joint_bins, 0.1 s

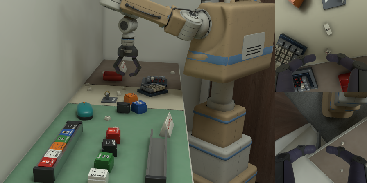R joints 134 40 -104 125 -84 34 82, 312 -263 1054, 0 0 -100, 0 100 0, 20, tips 0 -19 130, 0 18 130. L joints 120 46 -120 125 -71 11 16, 329 298 927, 0 -1 -100, 86 50 0, 22, tips 0 19 130, 0 -19 131. Torso joints 481. Base. Camera -742 1333 1355, 66 -68 -32, -71 -70 4

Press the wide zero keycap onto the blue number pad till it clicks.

128 128 128 128 128 128 128 42 128 128 128 128 128 128 123 138 123 123 129 120 140 43 128 128 128 128 128 128 128 128 128 128
